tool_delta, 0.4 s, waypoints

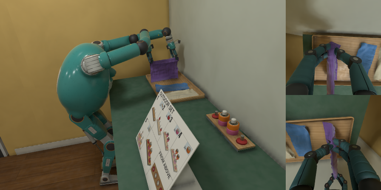R 28 482 1643, 17 98 9, -19 -6 98, 0, tips 0 -8 146, 12 3 147, -12 4 147. L 240 484 1680, 31 95 5, 18 -1 -98, 1, tips 0 6 146, 12 -9 148, -12 -14 146. Base. Camera 667, -4 43 90, 100 9 0

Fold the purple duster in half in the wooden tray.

R502510511500500500501t500514494i500491496m500490496 L498489510500500500499t500488494i500513495m500507497 B500500500
